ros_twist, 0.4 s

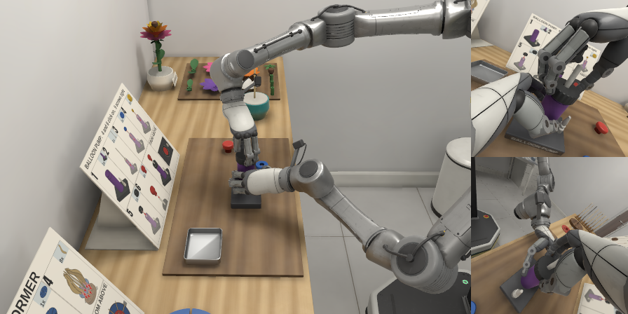R 699 10 150, 0 1 -100, -43 90 0, 49, tips 13 18 134, 26 82 135, 7 83 135, -11 47 60. L 702 9 80, 43 -75 -50, -87 -49 0, 38, tips 14 -23 134, 26 -75 135, 7 -79 135, -11 -78 131. Base. Camera 569 1084 906, 12 -81 -58, -99 -14 -2

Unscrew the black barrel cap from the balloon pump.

right_twist: {linear: {x: 0.000, y: 0.000, z: 0.000}, angular: {x: 0.01, y: 0.00, z: 0.19}}
right_gripper: {position: 0.050}
right_thumb: {thumb_x: 0.003, thumb_y: -0.047, thumb_z: 0.008}
right_index: {index_x: 0.002, index_y: 0.028, index_z: 0.004}
right_middle: {middle_x: 0.001, middle_y: 0.030, middle_z: 0.005}
right_ring: {ring_x: 0.000, ring_y: 0.000, ring_z: 0.000}
left_twist: {linear: {x: 0.000, y: 0.001, z: 0.000}, angular: {x: 0.00, y: 0.00, z: 0.00}}
left_gripper: {position: 0.024}
left_thumb: {thumb_x: 0.000, thumb_y: 0.000, thumb_z: 0.000}
left_index: {index_x: 0.000, index_y: 0.000, index_z: 0.000}
left_middle: {middle_x: 0.000, middle_y: 0.000, middle_z: 0.000}
left_ring: {ring_x: 0.000, ring_y: 0.000, ring_z: 0.000}
cmd_vel: {linear: {x: 0.000, y: 0.000}, angular: {z: 0.000}}
